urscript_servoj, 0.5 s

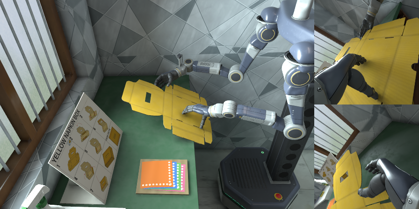R joints 11 27 7 63 71 -55 14, 648 -156 895, 27 95 -14, 93 -30 -21, 65, tips 15 7 125, 21 87 126, 4 88 125, -12 88 121, -27 88 110. L joints -11 -8 -1 106 23 -40 -44, 470 66 814, 46 -4 -89, -67 64 -37, 96, tips 15 13 123, 21 -106 124, 4 -106 126, -13 -107 122, -28 -104 102. Torso joints 573. Base. Camera 560 1091 1730, 8 -78 -62, -100 -6 -6
servoj([0.1905, 0.4684, 0.1243, 1.0926, 1.2342, -0.9606, 0.2376]) # right
rq_move(81) # right
set_thumb([0.015, 0.007, 0.125]) # right
set_index([0.021, 0.087, 0.126]) # right
set_middle([0.004, 0.088, 0.125]) # right
set_ring([-0.012, 0.088, 0.121]) # right
set_little([-0.027, 0.088, 0.110]) # right
servoj([-0.1884, -0.1379, -0.0238, 1.8431, 0.4005, -0.6991, -0.7688]) # left
rq_move(0) # left
set_thumb([0.015, 0.013, 0.123]) # left
set_index([0.021, -0.106, 0.124]) # left
set_middle([0.004, -0.106, 0.126]) # left
set_ring([-0.013, -0.107, 0.122]) # left
set_little([-0.028, -0.104, 0.102]) # left
set_torso([0.573])
set_base([0.000, 0.000, 0.0000])

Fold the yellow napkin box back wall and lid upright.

servoj([0.1842, 0.5914, 0.0941, 0.9156, 1.2877, -1.1073, 0.1322]) # right
rq_move(80) # right
set_thumb([0.015, 0.006, 0.125]) # right
set_ring([-0.012, 0.087, 0.122]) # right
set_little([-0.028, 0.090, 0.110]) # right
servoj([-0.1905, -0.1413, -0.0230, 1.8276, 0.4070, -0.6742, -0.7849]) # left
set_thumb([0.014, 0.009, 0.124]) # left
set_middle([0.004, -0.107, 0.126]) # left
set_base([0.000, 0.000, -0.0002])
